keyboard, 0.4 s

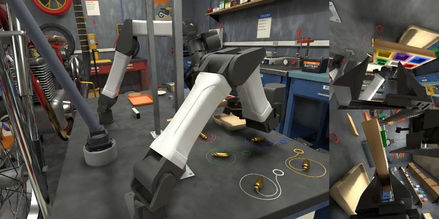R 224 237 738, -38 -1 93, 0 -100 -1, 22. L 138 204 768, 20 85 -49, 93 -1 37, 75. Camera 347, -2 33 95, 100 6 0

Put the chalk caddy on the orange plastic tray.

R> x10 L> a1 f14 w2
